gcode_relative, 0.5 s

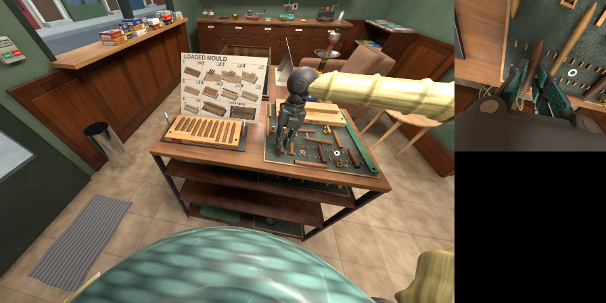R 594 -156 59, -13 1 -99, -6 -100 0, 20. Camera 128 9 493, 66 9 -74, 13 -99 0

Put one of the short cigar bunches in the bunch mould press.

G91 G1 X-25.1 Y119.7 Z19.9 A0.4 B0.5 C0.5 S17.1
